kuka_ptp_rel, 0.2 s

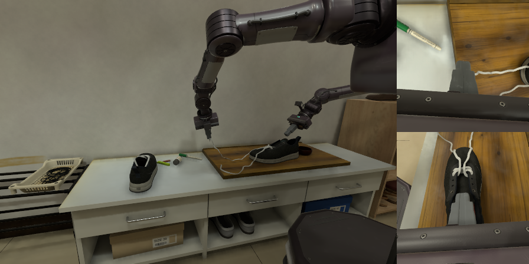R joints 58 35 -80 77 -49 21 -150, 494 -6 556, -9 76 -64, 99 12 0, 0. L joints 72 72 -100 81 -38 12 -89, 540 420 551, 37 -29 -88, -22 -95 22, 0. Torso joints 471. Base. Camera -331 704 808, 94 -25 -25, -25 -97 2

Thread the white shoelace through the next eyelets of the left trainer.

R: PTP_REL {A1 0.01, A2 -0.03, A3 -0.01, A4 -0.07, A5 -0.01, A6 0.03, A7 -0.01}
L: PTP_REL {A1 -4.38, A2 1.68, A3 -1.02, A4 3.45, A5 10.89, A6 -4.55, A7 -3.97}
